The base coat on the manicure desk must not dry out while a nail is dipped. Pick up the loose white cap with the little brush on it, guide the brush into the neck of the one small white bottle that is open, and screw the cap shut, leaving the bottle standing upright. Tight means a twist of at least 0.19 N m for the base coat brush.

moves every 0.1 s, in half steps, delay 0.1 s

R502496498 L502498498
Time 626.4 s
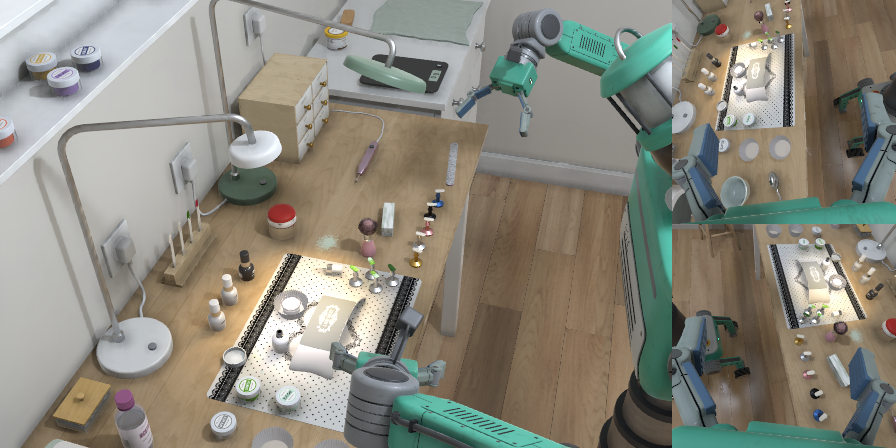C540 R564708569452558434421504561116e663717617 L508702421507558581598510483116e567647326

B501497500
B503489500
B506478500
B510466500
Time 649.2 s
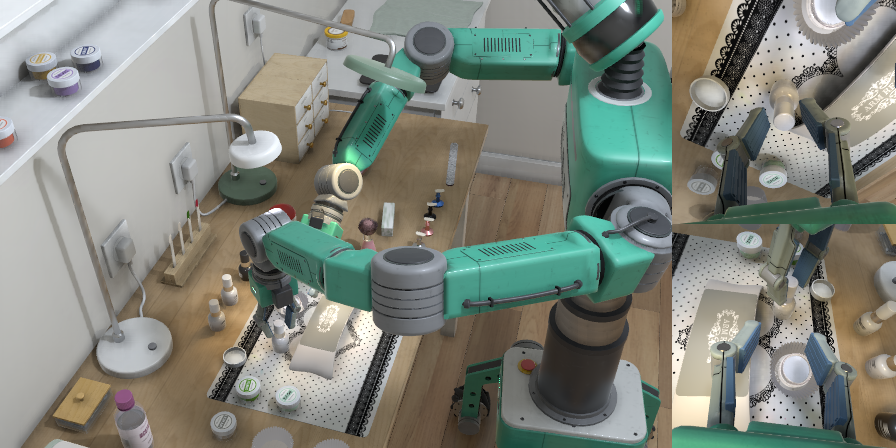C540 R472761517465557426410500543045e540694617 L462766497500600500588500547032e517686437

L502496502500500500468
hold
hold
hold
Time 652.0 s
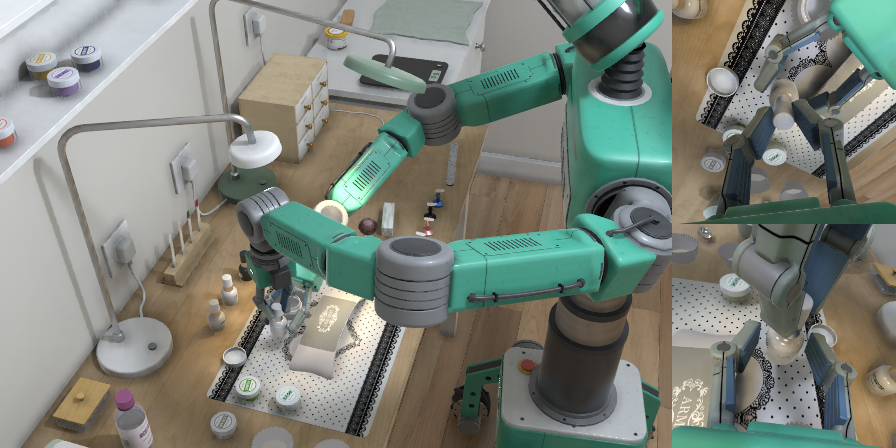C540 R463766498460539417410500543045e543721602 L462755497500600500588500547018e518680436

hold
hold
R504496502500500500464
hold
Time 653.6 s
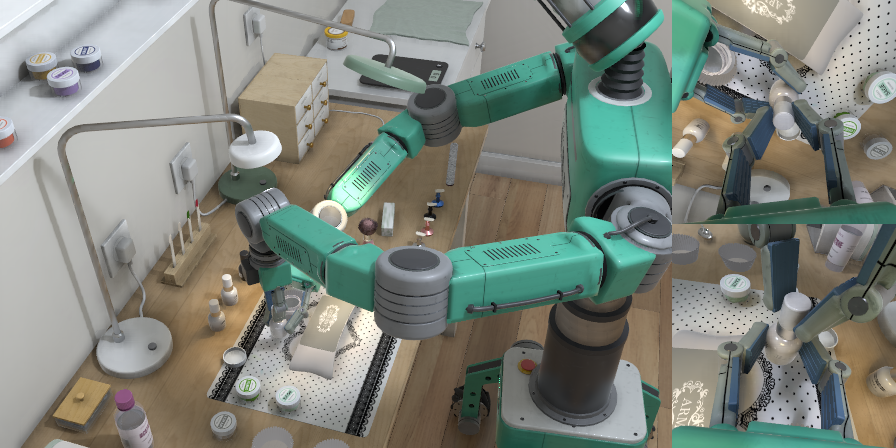C540 R463766498461540417410500543032e543721601 L462756497500600500529500404018e518685435

L504494502500576502500
R504496504500498500500 L504494502500562500500
L502494502500542500500
hold
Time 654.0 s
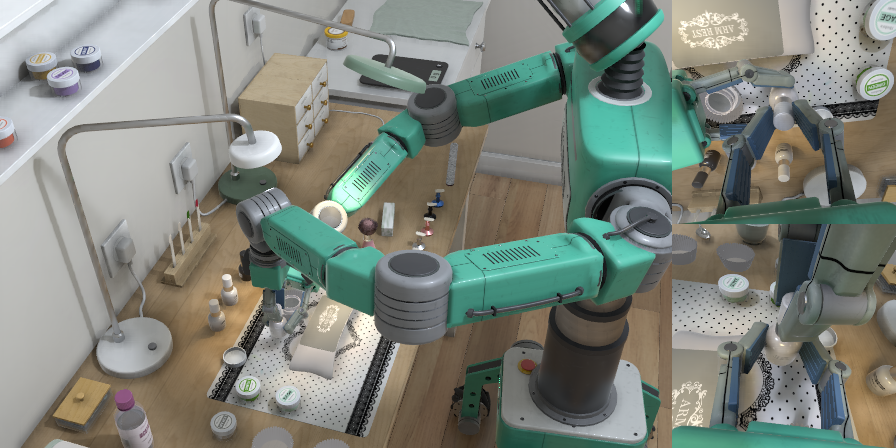C540 R462766498460540417410501544032e543721601 L462756497500600500473500404019e518686435

hold
R504496502500498500513 L504494500
hold
R504496502
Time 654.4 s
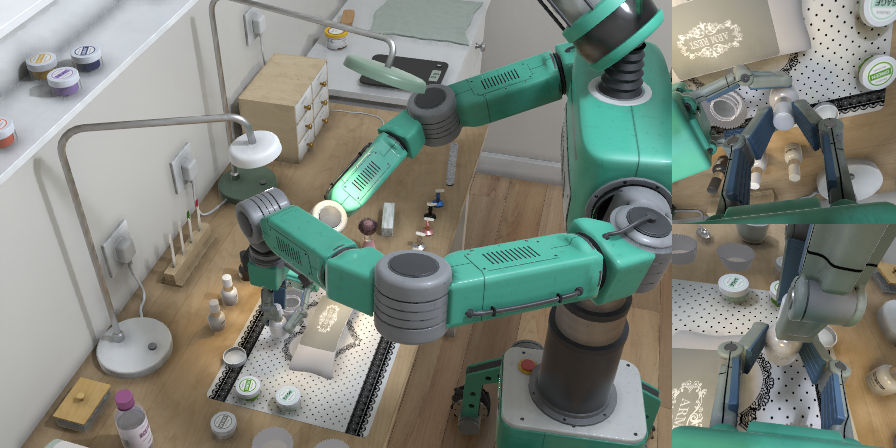C540 R462766498460540417410501544032e543721601 L462756497500600500466500406018e518686435

R504494502
hold
R509484515
R519472534
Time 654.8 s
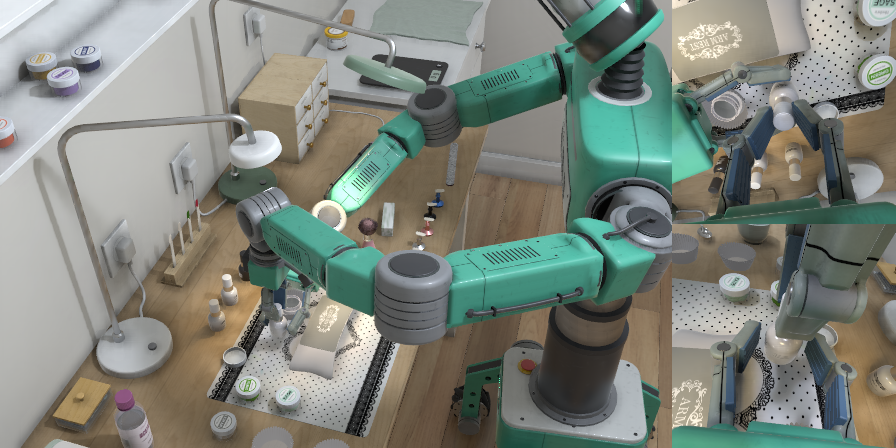C540 R462766498461540417410501543045e543721601 L462755497500600500465500406018e518686435

R527464552 L502502502
R531462559504498500500 L502512502
R534464563508498497500 L502522502
R536468563512500495500 L504528502
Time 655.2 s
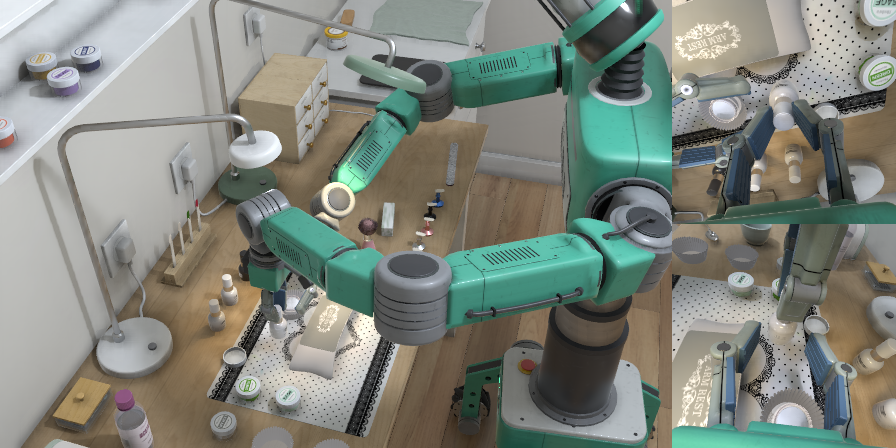C540 R467760508461541418410500543045e541711615 L462757497500600500465500406018e518687435

R536474565515500493500e502422548 L504530502500502500500
R536476565517498492500e508426541 L504528500
R533480561515498493500e511430533 L502522500500500500500
R529484552513500493500e510442521 L502516502
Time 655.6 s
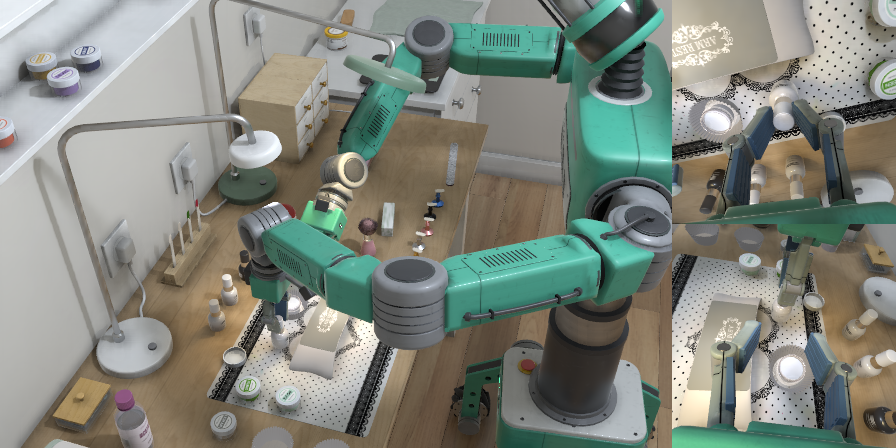C540 R475754524463552423410500543045e542688628 L462765497501600500464500407018e517690436

R519488534510500495500 L502506502
R509494515506498497500
R504498504
hold
